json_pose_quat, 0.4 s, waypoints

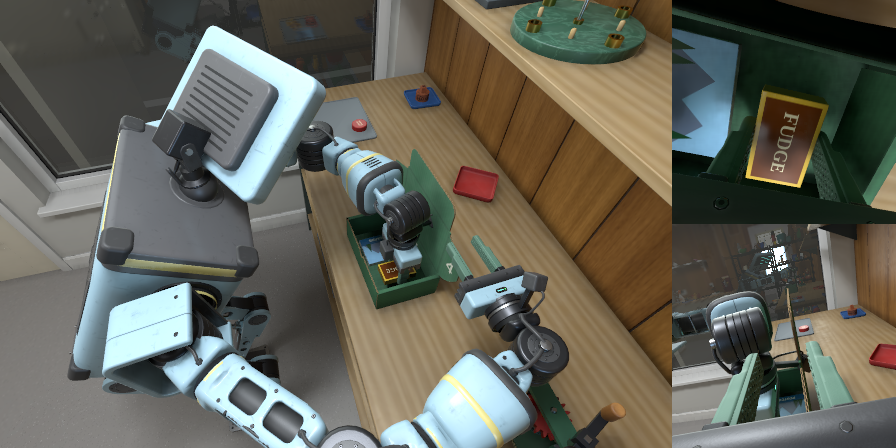R 594 -230 256, -3 100 0, 100 3 1, 40. L 527 -117 42, 0 0 -100, 2 -100 0, 49. Base. Camera 286 -560 816, 14 62 -77, 97 -26 -4
{"right": {"position": [0.594, -0.230, 0.256], "rotation": [0.506, -0.490, -0.508, -0.496], "gripper": 0.040}, "left": {"position": [0.527, -0.117, 0.042], "rotation": [0.002, 1.000, 0.012, -0.001], "gripper": 0.049}, "base": [0.000, 0.000, 0.000]}

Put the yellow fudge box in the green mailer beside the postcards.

{"right": {"position": [0.593, -0.230, 0.257]}, "left": {"position": [0.527, -0.117, 0.019], "gripper": 0.047}}
